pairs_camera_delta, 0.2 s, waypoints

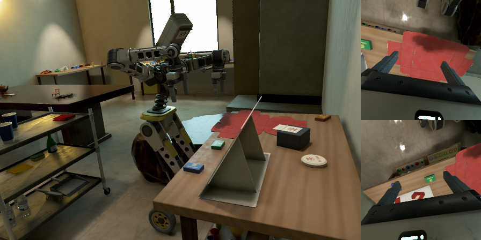R 0 -117 1278, 16 91 37, 49 -40 77, 110. L 225 -161 1558, 8 95 29, 42 -30 85, 110. Base. Camera 537, -8 -95 -30

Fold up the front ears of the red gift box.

R: position x=-2 y=+6 z=+10 rotation rx=+6.6 ry=+4.6 rz=-3.0 | L: position x=+0 y=+0 z=+0 | base forward=+0 left=+0 turn_left=+0.0
